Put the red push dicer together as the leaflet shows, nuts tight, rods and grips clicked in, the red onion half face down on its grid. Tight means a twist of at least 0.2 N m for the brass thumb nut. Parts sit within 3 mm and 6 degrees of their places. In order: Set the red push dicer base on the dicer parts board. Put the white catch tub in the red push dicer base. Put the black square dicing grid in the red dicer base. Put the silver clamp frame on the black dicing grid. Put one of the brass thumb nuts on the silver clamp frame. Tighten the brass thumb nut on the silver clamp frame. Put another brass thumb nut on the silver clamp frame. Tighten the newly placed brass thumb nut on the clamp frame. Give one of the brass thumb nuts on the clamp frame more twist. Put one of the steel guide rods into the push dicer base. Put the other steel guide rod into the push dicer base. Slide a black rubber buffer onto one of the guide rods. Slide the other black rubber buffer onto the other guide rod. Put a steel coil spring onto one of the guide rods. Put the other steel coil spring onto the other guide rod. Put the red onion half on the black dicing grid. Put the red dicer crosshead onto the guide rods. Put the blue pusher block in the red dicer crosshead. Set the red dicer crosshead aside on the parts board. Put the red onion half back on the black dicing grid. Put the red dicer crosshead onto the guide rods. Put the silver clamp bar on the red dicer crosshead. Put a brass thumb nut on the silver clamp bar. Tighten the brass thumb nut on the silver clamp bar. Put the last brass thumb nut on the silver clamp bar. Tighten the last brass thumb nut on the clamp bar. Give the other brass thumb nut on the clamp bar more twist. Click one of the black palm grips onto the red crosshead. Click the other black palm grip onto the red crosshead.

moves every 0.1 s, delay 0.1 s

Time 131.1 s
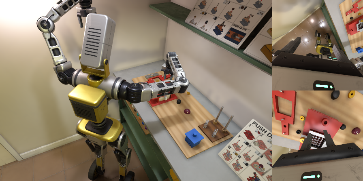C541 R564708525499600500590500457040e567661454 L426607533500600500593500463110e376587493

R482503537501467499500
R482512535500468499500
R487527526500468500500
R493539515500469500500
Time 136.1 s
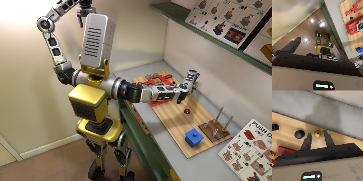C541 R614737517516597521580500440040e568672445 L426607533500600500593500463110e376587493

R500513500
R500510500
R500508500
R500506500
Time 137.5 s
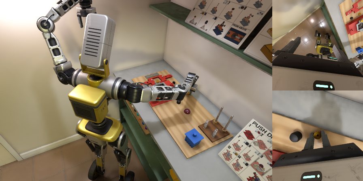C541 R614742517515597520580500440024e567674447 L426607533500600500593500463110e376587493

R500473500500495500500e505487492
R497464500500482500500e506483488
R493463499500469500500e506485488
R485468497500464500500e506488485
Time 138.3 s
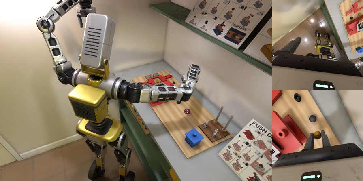C541 R602720514496597526599499516024e572665435 L426607533500600500593500463110e376587493

R472491491500462500500
R473493490500463500500
R473494490499463500500
R473494490499463500500
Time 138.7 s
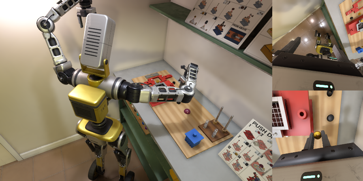C541 R590717509483597519575500567024e572664432 L426607533500600500593500463110e376587493

R473494490500463501500
R473494489500463501500
R472495488500462500500
R471494488500462500500e501495501
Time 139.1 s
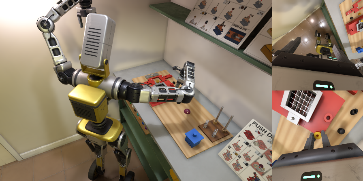C541 R578714505475597507527500596024e572664431 L426607533500600500593500463110e376587493

R470494488499463500500
R468494487499464500500
R466495486500466501500
R471497488500475501500
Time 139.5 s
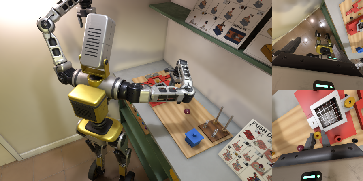C541 R564712499475597493474500596024e572663431 L426607533500600500593500463110e377587493

R478500491500486500500
R488501495500494500500
hold
R500500500
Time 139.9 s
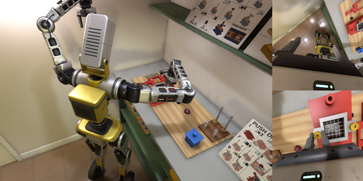C541 R558712497476597490461500592024e572663430 L426607533500600500593500463110e377587493

hold
hold
R500502501
R500505501499500501500
R499506500
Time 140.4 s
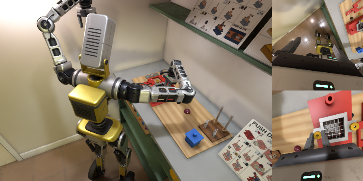C541 R558713497476596490461500592024e572664431 L426607533500600500593500463110e377587493

R500505500500500500500
R500505500
R500507500
R500505500
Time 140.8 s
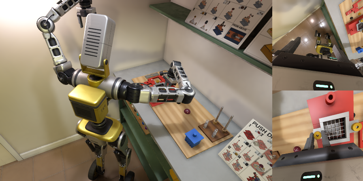C541 R558715497476596489461500592024e572664431 L426607533500600500593500463110e376587493

R499503500
hold
hold
R500500500
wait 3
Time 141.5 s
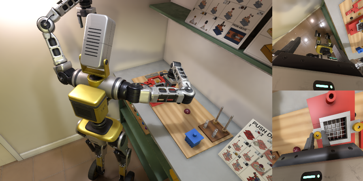C541 R558716497476596489461500592024e572664430 L426607533500600500593500463110e376587493

R500500500500500500514
R500500500500500500508
hold
hold
hold
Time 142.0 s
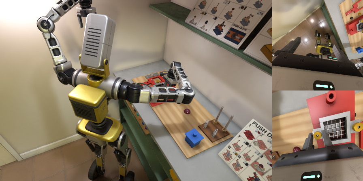C541 R558716497476596489461500592032e572664430 L426607533500600500593500463110e376587493

hold
R499494500500500500504
R498489500500498499500
R499490500502488496500
R501495500504476493500
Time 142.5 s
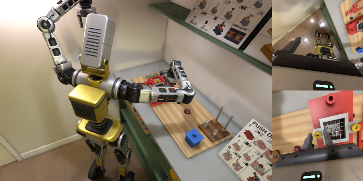C541 R558712497479597489454500589036e572664431 L426607533500600500593500463110e377587493

R502498500506469492500
R502499501508467492500
R502499501509467493500
R501499501509469494500
